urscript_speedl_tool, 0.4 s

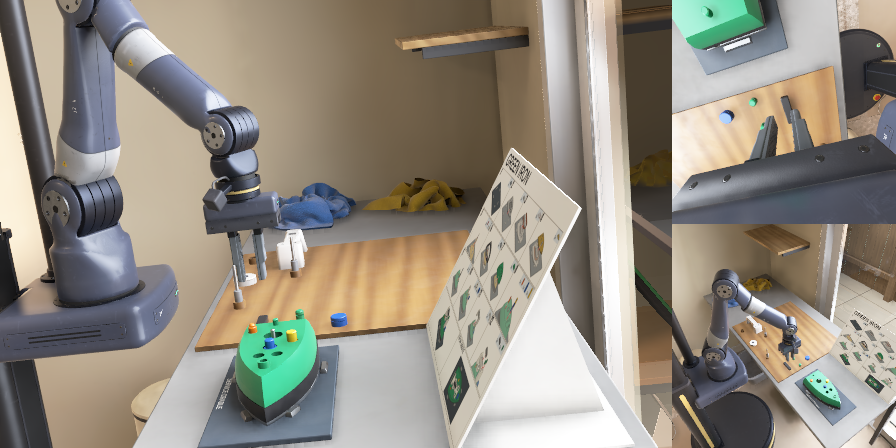R -177 358 1312, 0 100 0, -100 0 3, 21. Base. Camera 1269, -3 22 97, 99 12 0

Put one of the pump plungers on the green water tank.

speedl(in_tool([-0.207, 0.077, 0.000, 0.00, 0.00, 0.00]), a=5)
rq_move(206)
set_base([0.000, 0.000, 0.000])
